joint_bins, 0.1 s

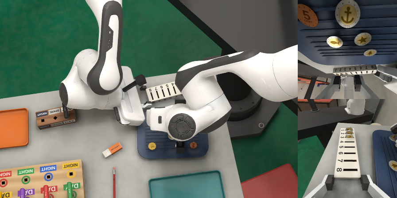R joints 17 55 11 79 34 88 39, 539 24 22, -76 38 -53, 44 90 0, 49. L joints -38 30 54 130 3 46 60, 512 159 62, -33 -37 -87, 74 -67 0, 25. Camera 938 588 1465, -25 -34 -90, -75 66 -4

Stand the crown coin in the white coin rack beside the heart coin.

128 128 128 128 128 128 128 132 132 122 128 132 120 125 127 64
